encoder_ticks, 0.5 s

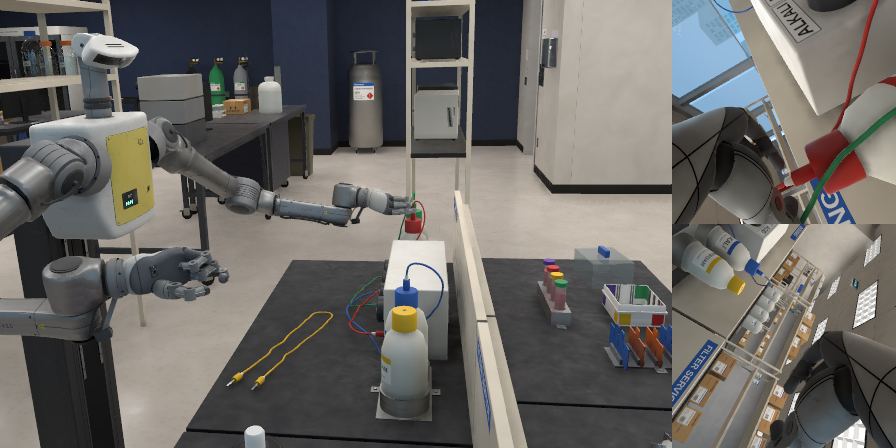R joints -28 60 18 114 -16 14 -6, 520 -548 409, 95 -32 -2, 32 94 10, 19, tips 16 26 122, 17 75 123, 7 47 80, -11 44 71. L joints 24 48 -17 60 -25 23 -8, 799 536 265, 94 33 -13, -34 94 -7, 18, tips 16 -26 122, 17 -75 124, 7 -47 80, -11 -44 71. Torso joints 827. Base. Camera 864 -1472 772, -15 95 -27, 99 15 -3
1727,2733,2250,3345,1868,2207,1982,19,16,26,122,17,75,123,7,47,80,-11,44,71,2321,2590,1852,2727,1769,2313,1958,18,16,-26,122,17,-75,124,7,-47,80,-11,-44,71,827,0,0,2048

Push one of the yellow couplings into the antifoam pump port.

1726,2732,2251,3346,1868,2207,1982,18,16,27,122,17,75,123,7,47,80,-11,44,71,2268,2609,1867,2814,1759,2276,1978,19,15,-25,122,17,-75,124,7,-47,80,-11,-44,72,827,0,0,2048
